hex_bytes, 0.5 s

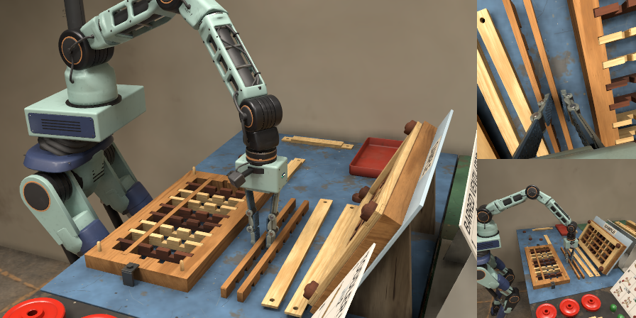R 32 631 1080, 0 100 0, -91 0 41, 22. Base. Camera 658, -1 38 92, 100 3 0

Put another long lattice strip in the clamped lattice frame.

7FF800805800800800FF4800800800
